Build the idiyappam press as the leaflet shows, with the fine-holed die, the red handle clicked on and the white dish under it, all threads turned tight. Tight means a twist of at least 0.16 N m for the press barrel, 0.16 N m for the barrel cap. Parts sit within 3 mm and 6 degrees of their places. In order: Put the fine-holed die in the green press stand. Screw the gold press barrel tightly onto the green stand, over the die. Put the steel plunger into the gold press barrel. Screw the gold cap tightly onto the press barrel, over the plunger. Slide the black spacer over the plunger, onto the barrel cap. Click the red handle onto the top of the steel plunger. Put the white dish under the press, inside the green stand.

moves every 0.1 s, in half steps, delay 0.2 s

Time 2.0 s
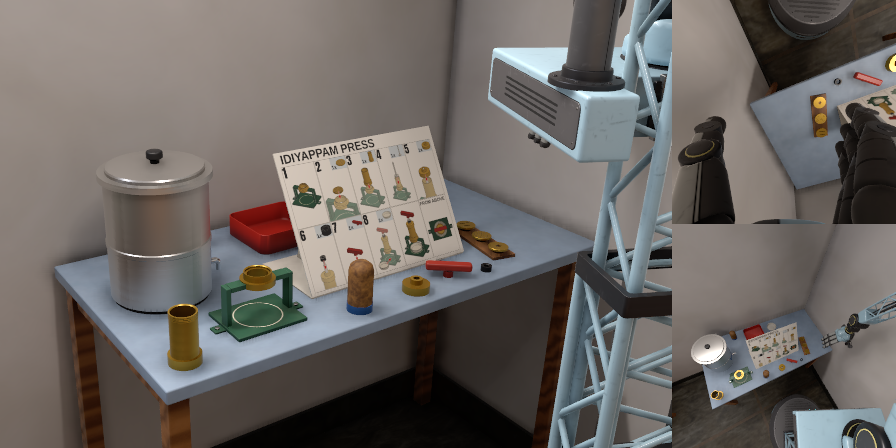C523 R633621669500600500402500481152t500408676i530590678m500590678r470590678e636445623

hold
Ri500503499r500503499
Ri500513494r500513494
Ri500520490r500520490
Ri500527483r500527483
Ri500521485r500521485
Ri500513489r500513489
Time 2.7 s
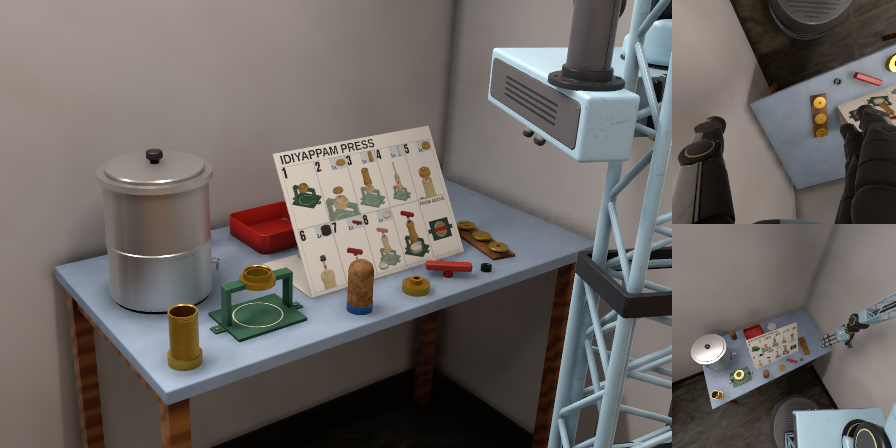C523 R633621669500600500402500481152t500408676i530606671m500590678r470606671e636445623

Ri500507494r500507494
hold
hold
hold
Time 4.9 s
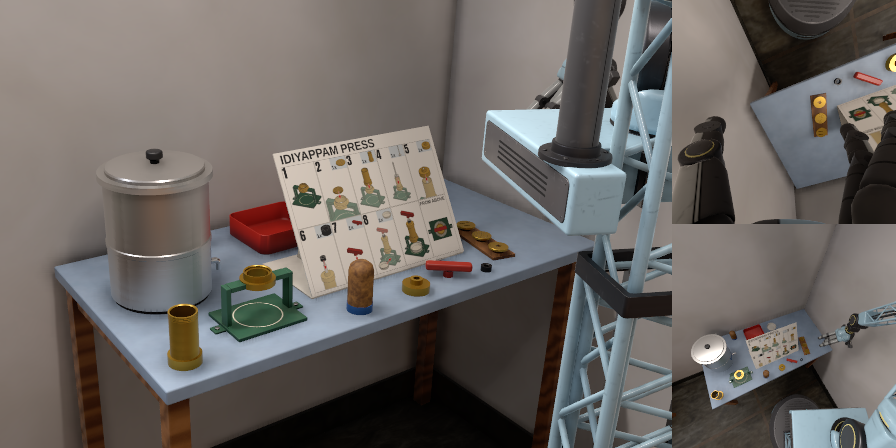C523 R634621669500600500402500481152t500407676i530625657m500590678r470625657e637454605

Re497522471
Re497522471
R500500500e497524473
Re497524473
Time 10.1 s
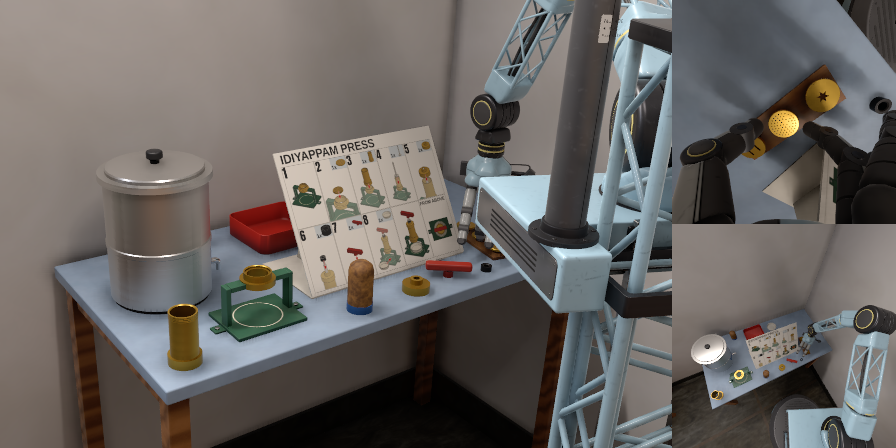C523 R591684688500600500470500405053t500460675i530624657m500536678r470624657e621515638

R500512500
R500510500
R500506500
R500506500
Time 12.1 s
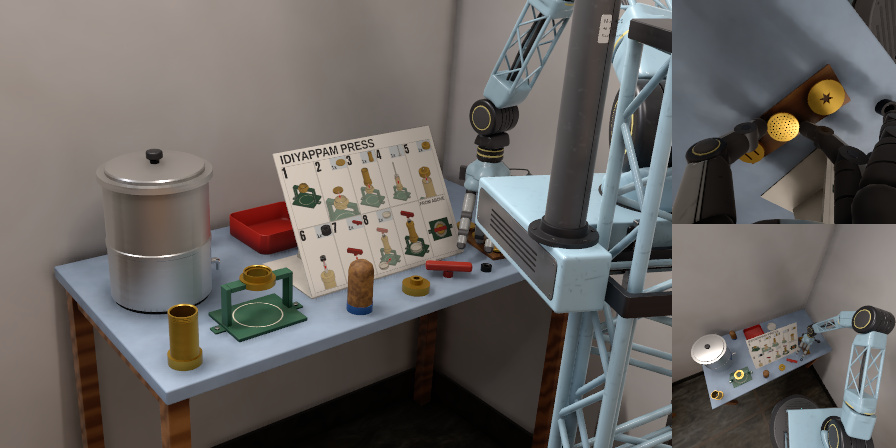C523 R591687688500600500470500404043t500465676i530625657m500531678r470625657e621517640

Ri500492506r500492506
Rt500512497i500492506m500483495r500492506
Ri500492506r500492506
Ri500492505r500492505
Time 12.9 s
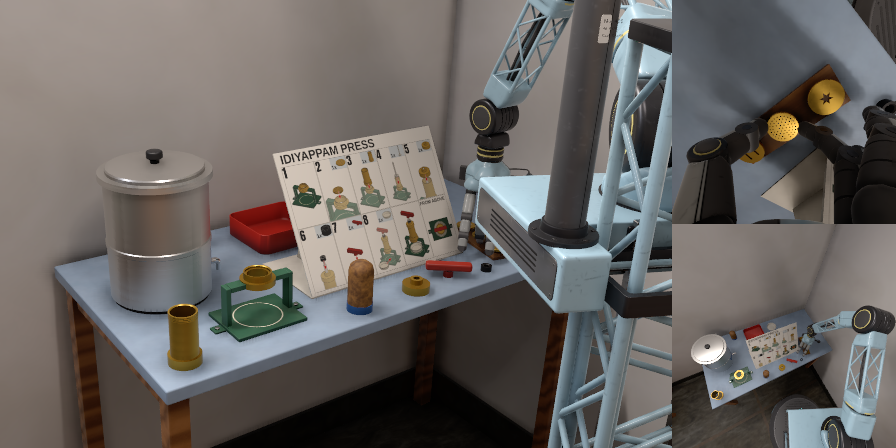C523 R591687688500600500470500404039t500466676i530607670m500529678r470607670e621517639

R472436460500496500500t500508499i500497501m500492499r500497501
R456440441500494500500t500495503i500525482m500509505r500525482
R466464456t500497503m500508505r500526482
Rt500500502m500503504
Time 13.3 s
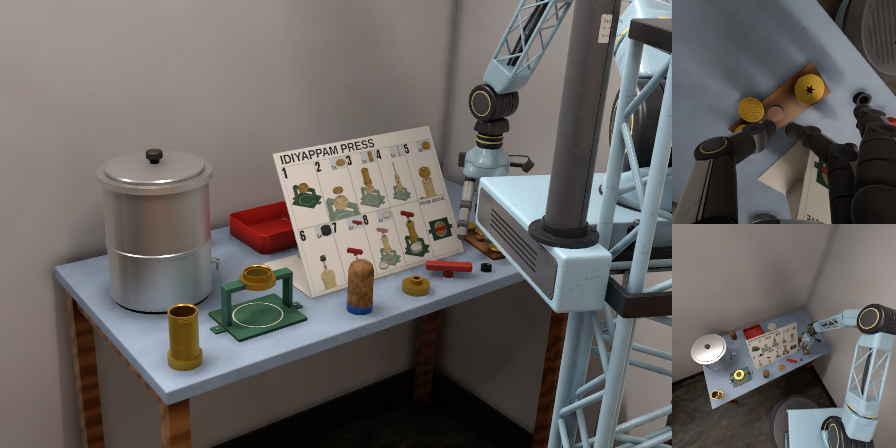C523 R588676684500600500472500404008t500479673i530599675m500510673r470599675e621507634

Rt500503501m500498501
R503502501t500504500m500496500
Rt500504500m500495500
Rt500505500
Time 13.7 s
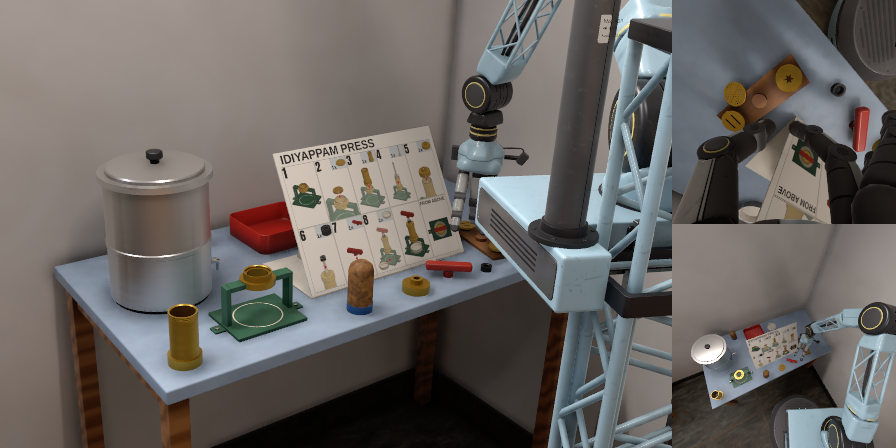C523 R584672678500600501473501404017t500477676i530623658m500517678r470623658e618502630

Rt500498500m500506500
Rt500493500m500511500
R500500500500498500500t500490500m500514500
Rt500489500m500513500
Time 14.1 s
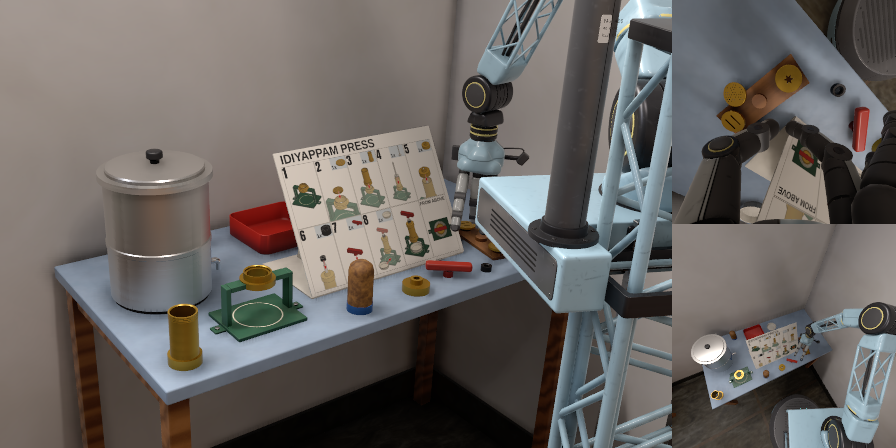C523 R584672678500600500473500404008t500481676i530624657m500513678r470624657e618503630

Rt500488500m500512500
Rt500488500m500511500
Rt500488500m500511500
Rt500488500m500511500
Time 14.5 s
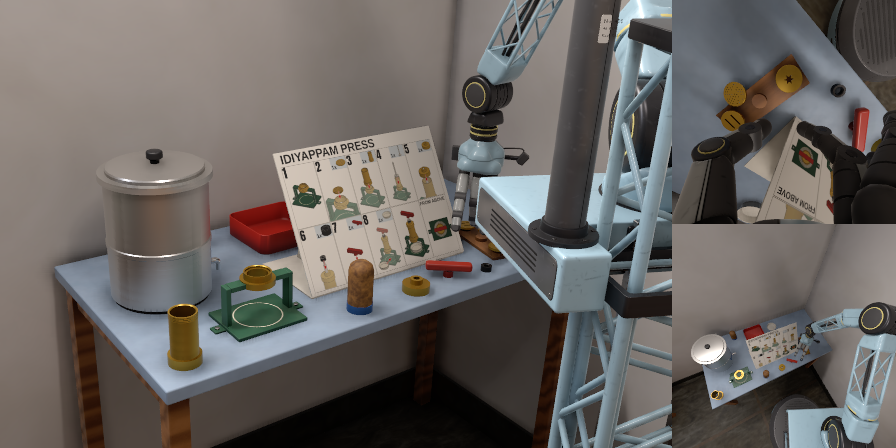C523 R584672678500600500474500403037t500469676i530624657m500530678r470624657e618503630

Rt500488500m500511500
Rm500508500
hold
hold
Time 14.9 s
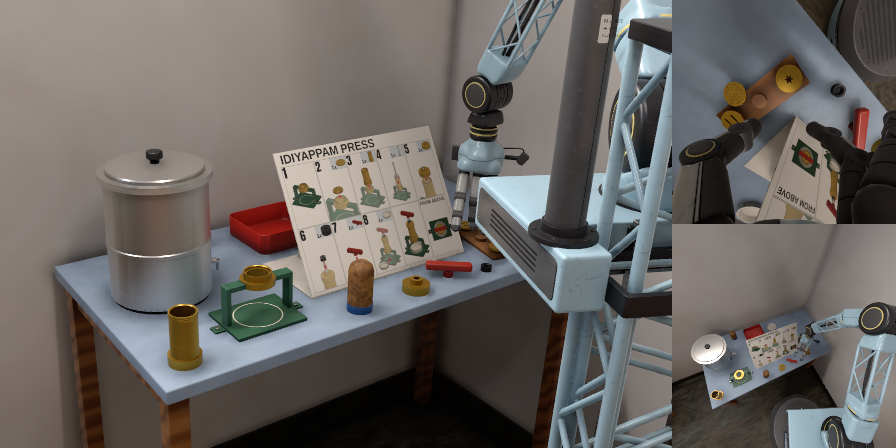C523 R584672678500600500474500403060t500457676i530624657m500541678r470624657e618503630

R519496503499518498500t500503500m500497500
R539494505498536496500t500505500m500495500
R558492508498552496500t500505500m500495500
R568492513496562495500t500505500m500495500
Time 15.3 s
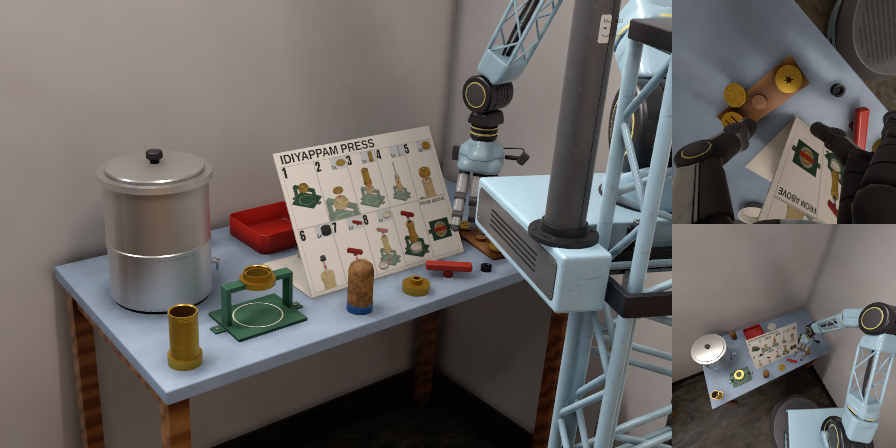C523 R585672678501600500469500405072t500451676i530624657m500547678r470624657e618502630

R573490515495568493500t500505500m500495500
R574492517495574493500t500501500m500498500
R564496519493578494500t500505499i500497503m500492499r500498502
R555500523492578497500t500502500i500501500m500498500r500501500
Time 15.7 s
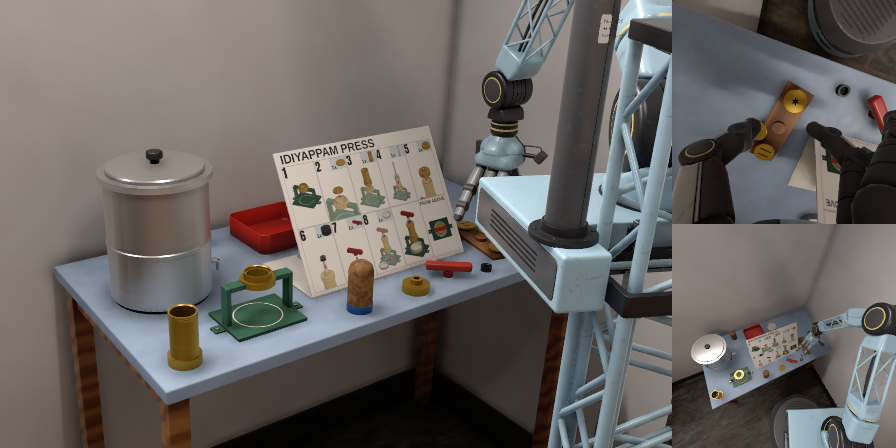C523 R599670681503600496432500427060t500457676i530624657m500540678r470624657e620501629

R535508527492578497500t500505499i500499501m500494499r500499501
R516514528492578497500t500501500i500501499m500502500r500501499
R495518530491578499500e482536525
R485520532492578501500i500504496r500503497
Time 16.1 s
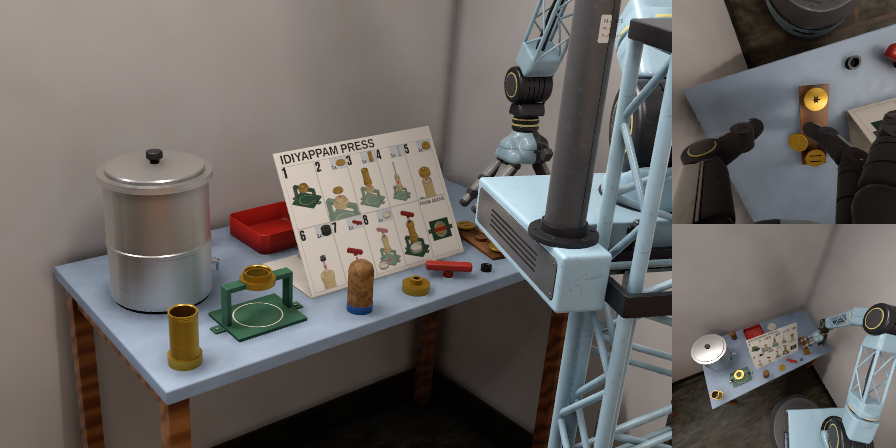C523 R611670686502599489403499478052t500460676i530624658m500536678r470624657e623504631

R478522531492578501500
R474524530493578503500
R474524530493578505500
R473524529494574507500r500504496
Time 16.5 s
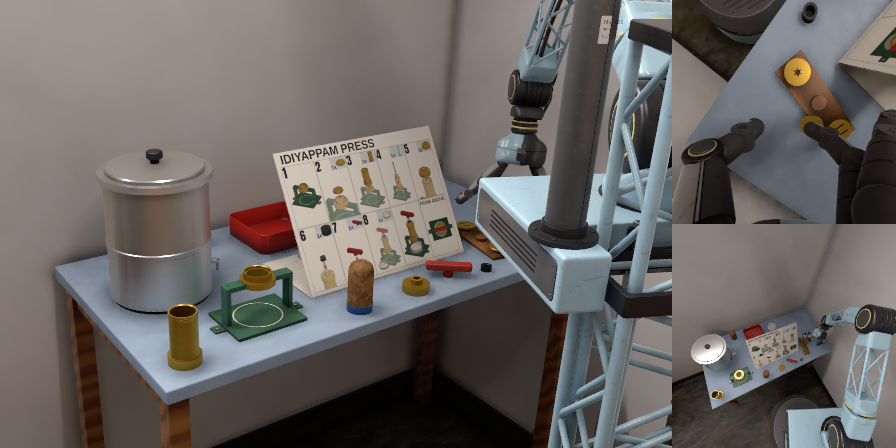C523 R608674692494598483407500536053t500461675i530622659m500537678r470622659e619512636

R476520525496564506500
R478518520498554505500
R483512516500540504500
R487508510500528504500
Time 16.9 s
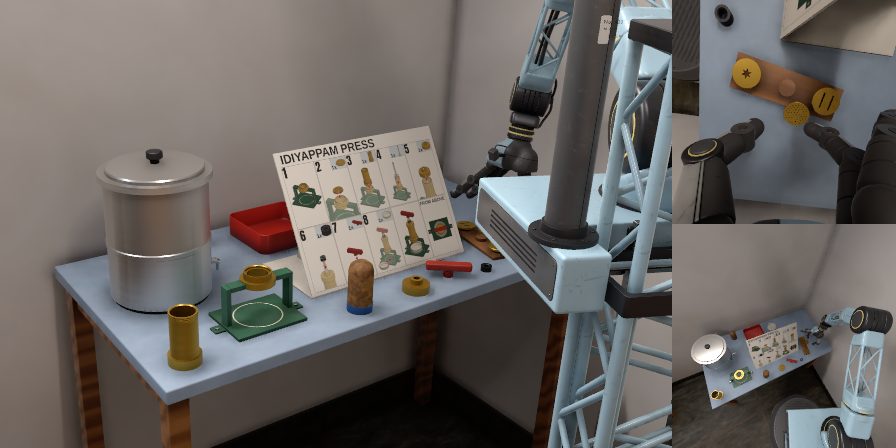C523 R602679698481597485439501579053t500461675i530622659m500538678r470622659e619518640

R493504505501516502500
hold
R500500500
hold
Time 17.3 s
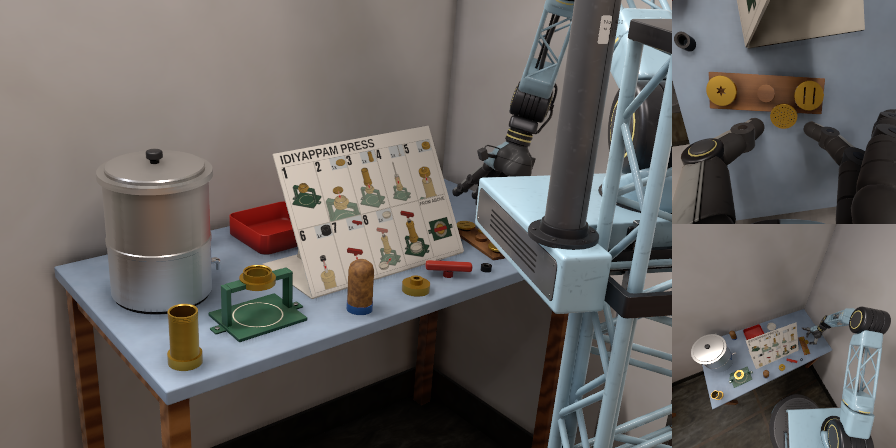C523 R599681701476597489459500591053t500461675i530622659m500538678r470622659e619520641

Rt500501500i500503498m500499500r500503498
R499504498499500503500t500500501
R499508498t500504500i500501499m500494500r500501499
R499510498499498503500t500501500i500501499m500500501r500501499
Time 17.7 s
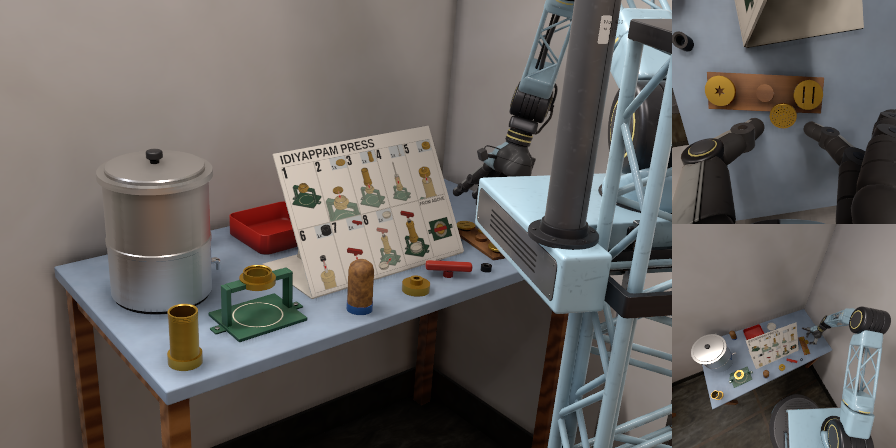C523 R599681701476597490459500591053t500461675i530623659m500538678r470623659e619520641

R497508499499498503500t500502500m500499500
R499508498499500503500
R500510500499500503500m500499500
R498510501
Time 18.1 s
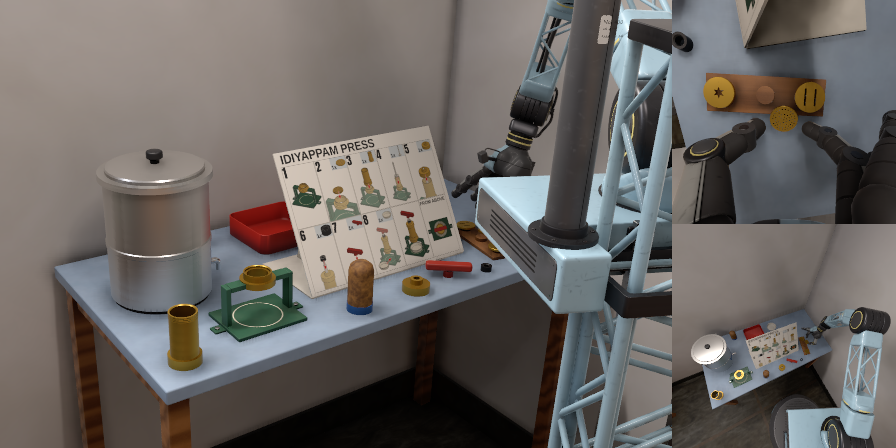C523 R599683700474596488458500591049t500463676i530624657m500535678r470624657e621522642

R496510500
R495510498
R497510497
R497510499
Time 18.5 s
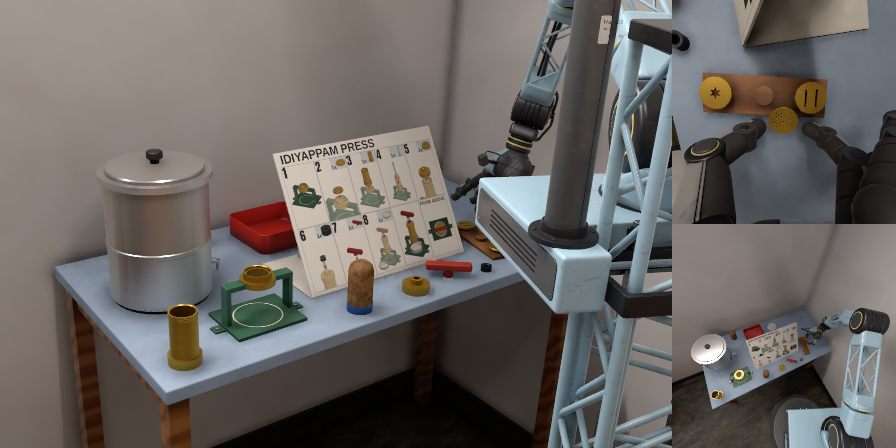C523 R598685700473596488458500591048t500463676i530624657m500535678r470624657e622523643

R497508499
R497506499
R499506498
R499504498
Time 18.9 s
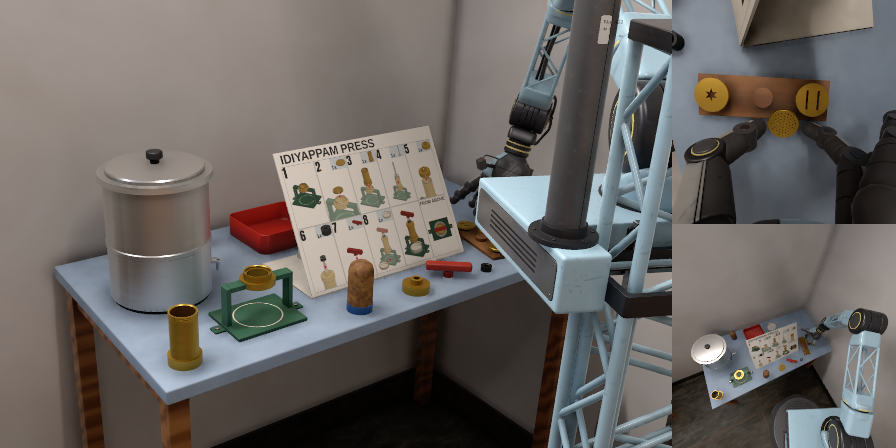C523 R598688700473596488458500591048t500463676i530624657m500534678r470624657e621525644

R500500500
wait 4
Rm500501500
Rt500501500m500499500
Rt500504500m500496500
R502500499500498500500t500505500
Rt500505500m500495500
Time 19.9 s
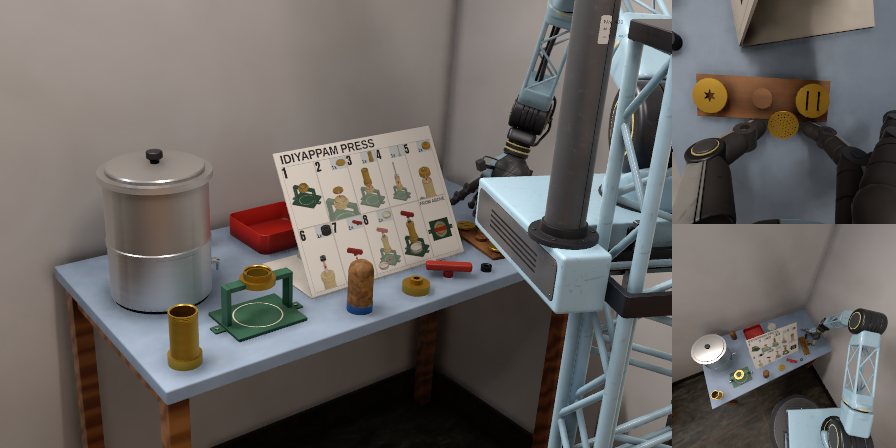C523 R597688700473596488458500591047t500464676i530624657m500534678r470624657e621525644

Rt500505500m500495500
Rt500505500m500496500
Rt500505500m500496500
Rt500501500m500498500
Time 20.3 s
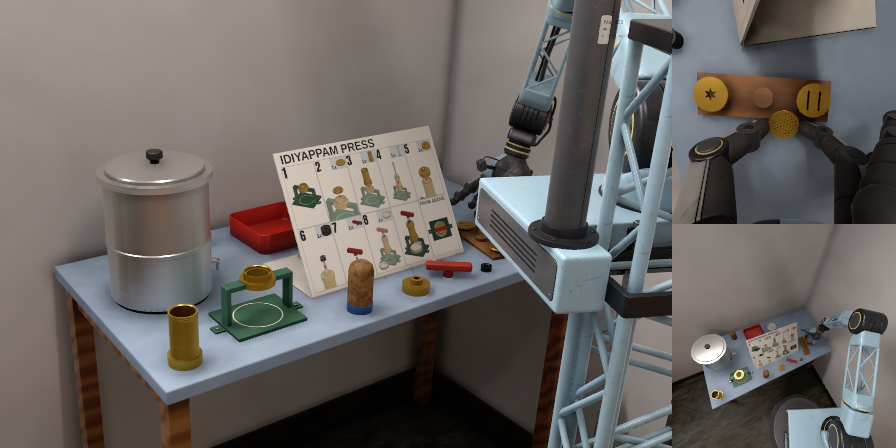C523 R598688700473596488458500591037t500469676i530624657m500529678r470624657e622525644

Rt500504499i500497502m500493498r500497503
Ri500494505r500494505
Rt500505499i500493506m500492498r500494505
Rt500505499i500494505m500493499r500495504
Ri500492506m500493499r500494505
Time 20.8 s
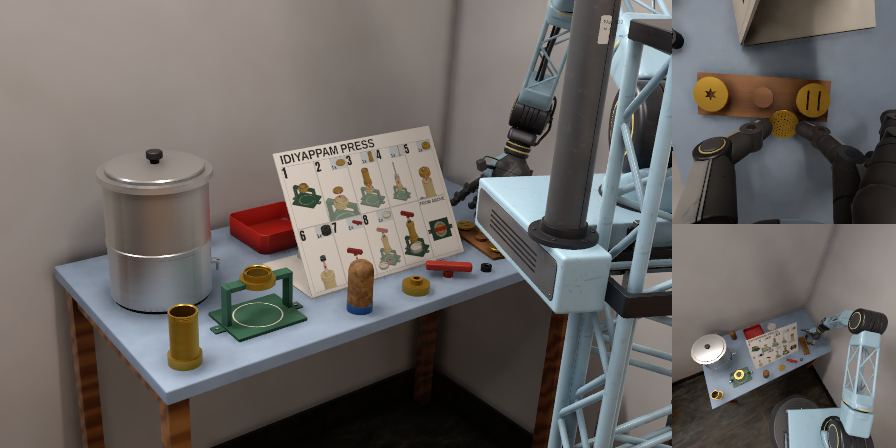C523 R598688700473596488458500591029t500473676i530621659m500525677r470622659e622525644

R499502498t500504499i500493505m500492498r500493505
Rt500504498i500493505m500492497
Rt500504499i500493504m500491497r500496503
Rt500505498i500494504m500490496r500494504
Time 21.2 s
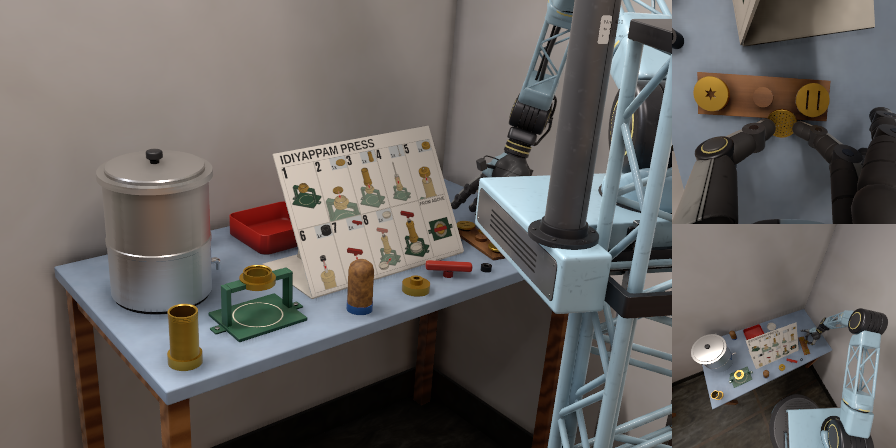C523 R598688700473596488458500591022t500476675i530613666m500522677r470614666e622525644

Rt500506498i500494503m500489496r500494504
Rt500507498i500494503m500488496
Ri500494503m500487495r500496502
Ri500494503r500496502
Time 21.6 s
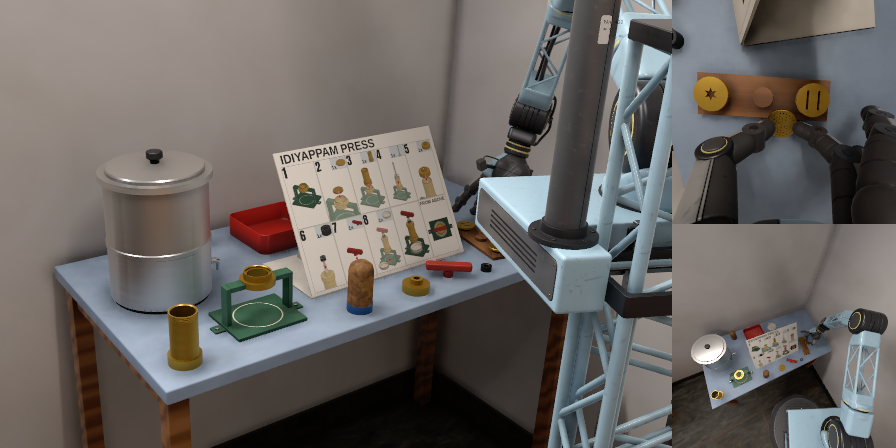C523 R598688700473596488458500591022t500476675i530605671m500522677r470607670e622525644

Ri500494503r500495502
Rr500495503
R499500498r500495503
R500496500r500495502
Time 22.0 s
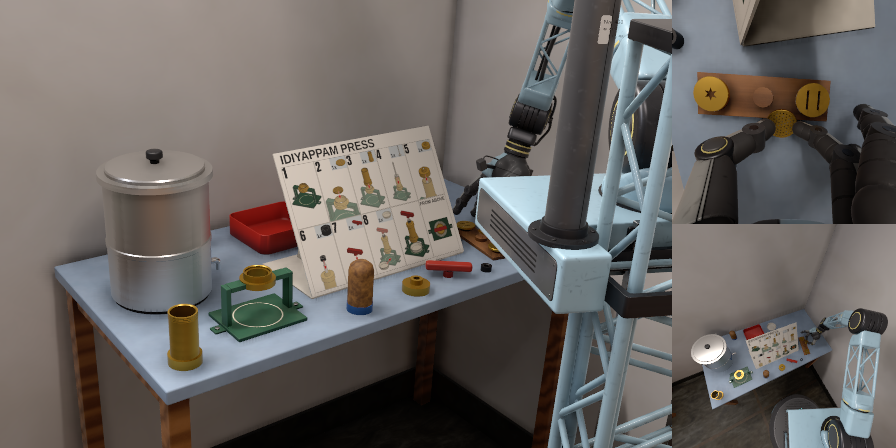C523 R598688700473596488458500591022t500476675i530598675m500522677r470602673e621525644

R502492499r500498501
R503488501t500508497r500499500
R505486502i500499500r500498500
R505484502
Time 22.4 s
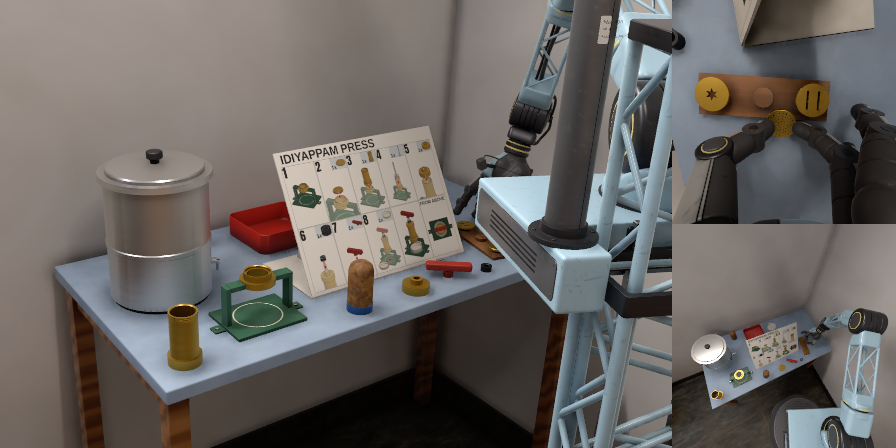C523 R598687700473596488458500591022t500476675i530596676m500521677r470596676e622525644

R503488501
hold
hold
R500480496
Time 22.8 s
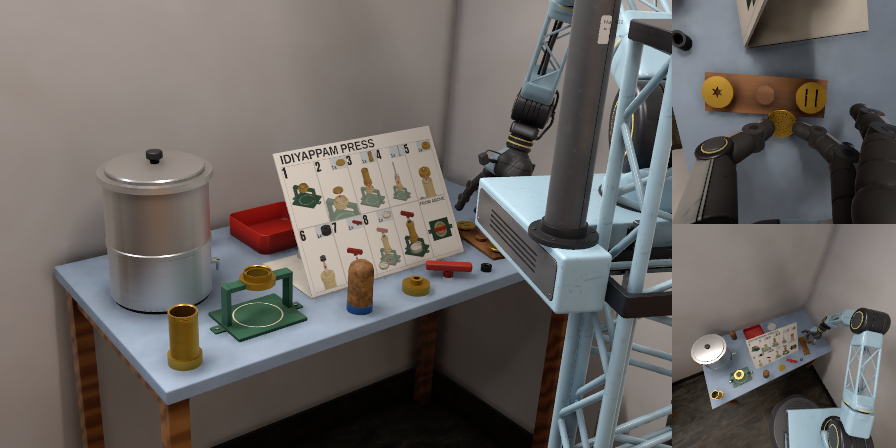C523 R599684700473596488458500591022t500476675i530594676m500521677r470594676e622523643

R501458487500502500500
R500440470
R497436447498504501500
R494436424499504503500
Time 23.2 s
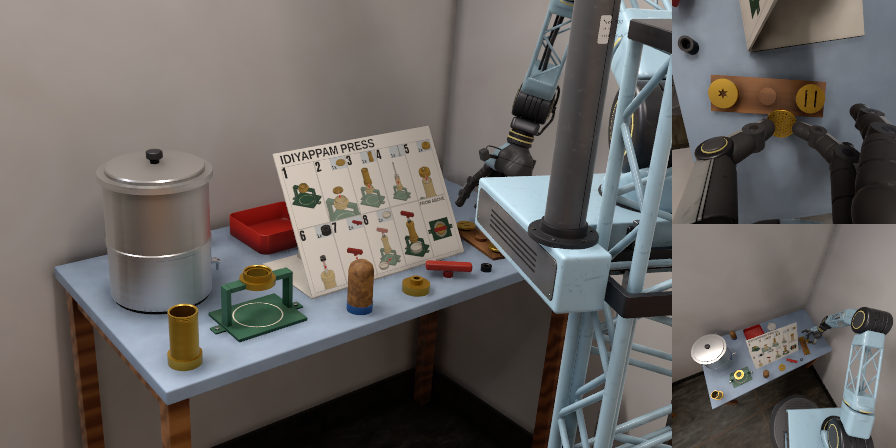C523 R599682699473596488458500591022t500476675i530595676m500521677r470594676e622519641

R492438404499504503500
R486444393498504501500
R476450391
R465460391499494498500
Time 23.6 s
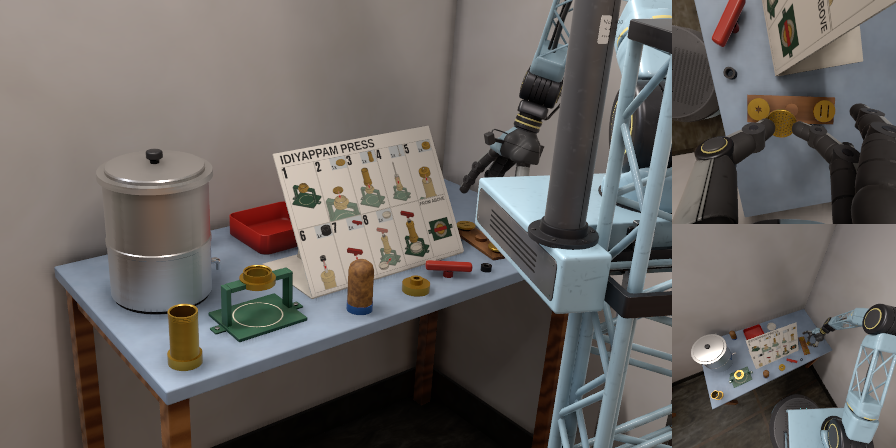C523 R598667684472595489461499592022t500476675i530595676m500521677r470594676e624502630

R453466394500488496500
R433474402500482494500
R419482415501474493500e428466458
R409490427503468492500
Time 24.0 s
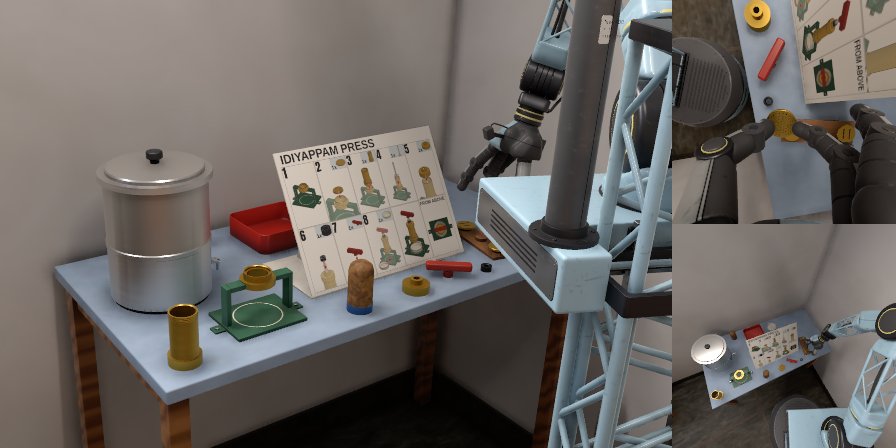C523 R591657661474596489458499591022t500476675i530595676m500521677r470594676e621488616

R405494433503464492500
R403496439503462492500
R401496444505462491500
R399494445506460493500
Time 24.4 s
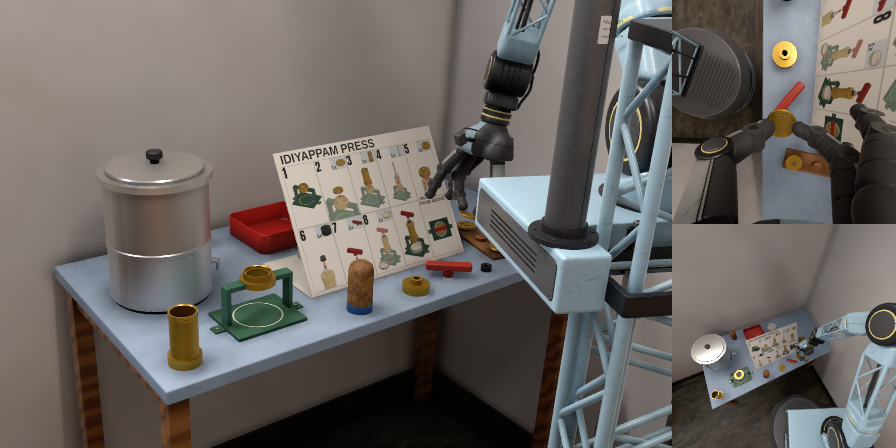C523 R575655645481597487442499582022t500476675i530595676m500521677r470594676e606482608

R399494445507460495500
R400496447507458495500
R397498446507458495500
R394500444506456498500
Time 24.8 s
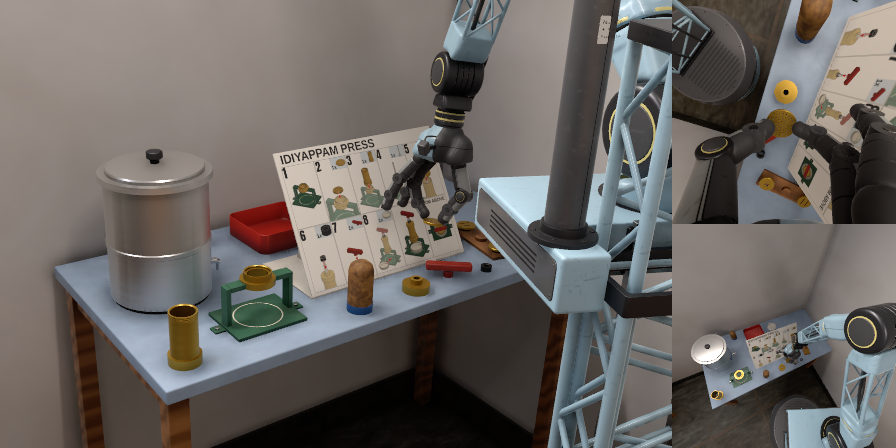C523 R552654631491599487419500559022t500476675i530595676m500521677r470594676e588481600

R393500447506456500500
R395502451506456500500
R390504450506456500500
R391506452506456500500
